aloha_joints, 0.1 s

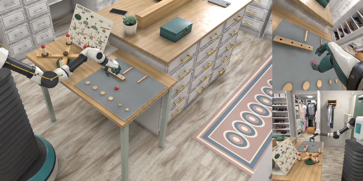R joints 29 35 68 16 -65 24, 538 -562 915, 0 0 -100, 82 -58 0, 40, tips 15 19 125, 24 74 125, 6 74 125, -10 40 66, -21 39 60. Torso joints 407. Base. Camera -651 -1319 2088, 65 32 -69, 45 -89 2
[0.499, 0.610, 1.182, 0.276, -1.136, 0.428, 0.41, 0.015, 0.019, 0.125, 0.024, 0.074, 0.125, 0.006, 0.074, 0.125, -0.010, 0.040, 0.066, -0.021, 0.039, 0.060, 0.407, 0.000, 0.000, 0.000]

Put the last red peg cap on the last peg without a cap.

[0.489, 0.667, 1.087, 0.369, -1.041, 0.351, 0.41, 0.015, 0.019, 0.125, 0.024, 0.074, 0.125, 0.006, 0.073, 0.125, -0.010, 0.040, 0.066, -0.021, 0.039, 0.060, 0.407, 0.000, 0.000, -0.001]
